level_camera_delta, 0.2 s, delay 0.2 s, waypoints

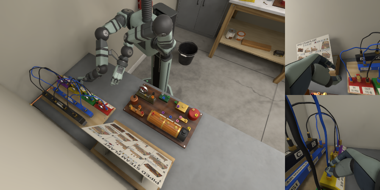R -522 907 621, -51 62 -60, -77 -1 64, 0, tips 13 31 105, 14 46 106, 5 37 63, -8 34 55. L -218 729 535, -52 84 -13, 0 16 99, 14, tips 12 -21 104, 13 -58 105, 5 -37 62, -8 -34 55. Base. Camera 994, -4 86 52, 100 5 0

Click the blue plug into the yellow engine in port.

R502508500500499500500t502520492i504477490m500500495r500500495 L499500500500500500499t500501500i500500500m500500500r500500500 B500500500
